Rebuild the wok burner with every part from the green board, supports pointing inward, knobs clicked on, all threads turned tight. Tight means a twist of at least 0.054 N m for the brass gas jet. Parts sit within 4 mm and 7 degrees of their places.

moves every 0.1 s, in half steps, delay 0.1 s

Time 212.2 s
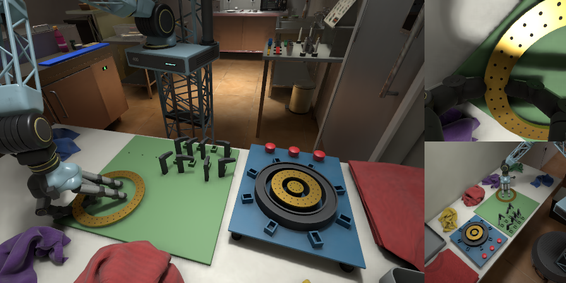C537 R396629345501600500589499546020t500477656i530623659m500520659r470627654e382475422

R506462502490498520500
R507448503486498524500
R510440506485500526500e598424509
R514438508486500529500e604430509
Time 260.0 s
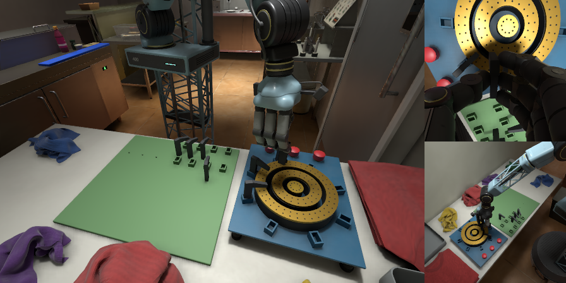C537 R546582358512599487437497423005t500483676i530512679m500512678r470512678e495446450

R575500420
R575504420498502499500
R575510420
R574516422
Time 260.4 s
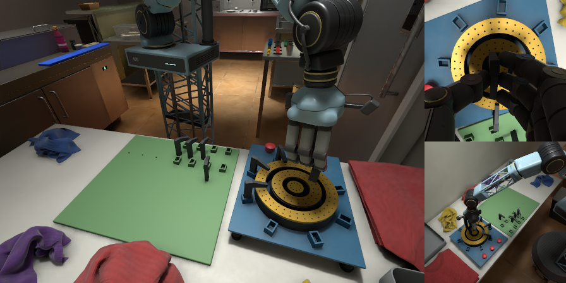C537 R561583342511599487436497423005t500483676i530512679m500512678r470512678e504463441

R564524431
R551530443
R536532458
R524532473
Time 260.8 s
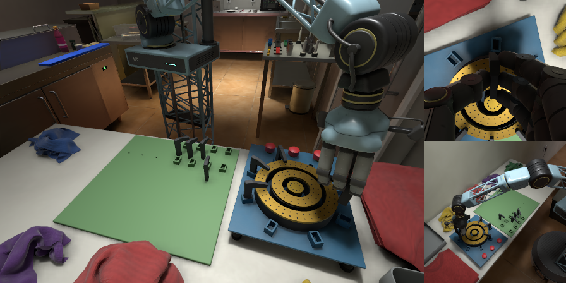C537 R572589329511599487436497423005t500483676i530512679m500512678r470512678e509483432

R512526487
R504516495
hold
R499500502
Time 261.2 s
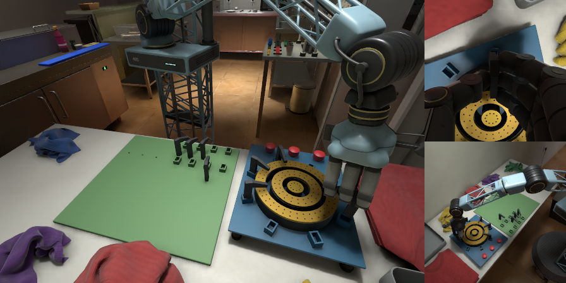C537 R574593327511598487436497423005t500483676i530512679m500512678r470512678e509488431

hold
hold
R500498500500502500500
R498502499497504501500
